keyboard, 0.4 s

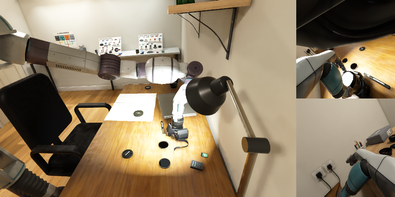R -95 432 -129, 83 35 43, 51 -17 -84, 119, tips 21 -14 152, 30 130 154, 6 130 155. L 120 484 688, -11 99 -5, 47 9 88, 42, tips 21 -15 153, 21 -101 155, 9 -55 92. Base. Camera 1348, -4 47 88, 100 9 0

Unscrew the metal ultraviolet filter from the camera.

L> a1 w1 q1 x7 thumb 1 -4 0 index 0 5 0
